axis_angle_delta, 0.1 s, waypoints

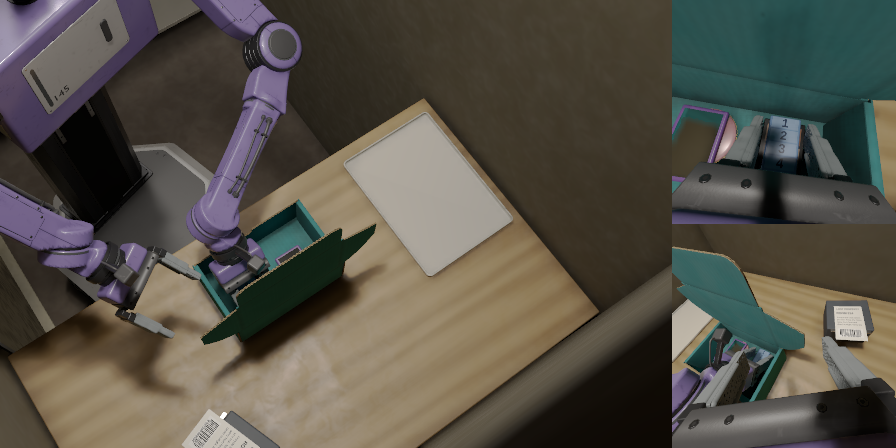R 513 -198 239, 75 25 -61, 31 -95 0, 94. L 574 -79 34, 64 -18 -74, -27 -96 0, 53. Base. Camera 889 -327 1527, -19 29 -94, 78 63 4

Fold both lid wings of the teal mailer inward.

right position: 4.4 1.0 0.0; rotation: -0.68 0.72 -0.14 0.6; gripper: 7.0
left position: -1.4 0.1 6.0; rotation: 0.88 0.19 -0.44 0.3
base: 0.0 0.0 0.0
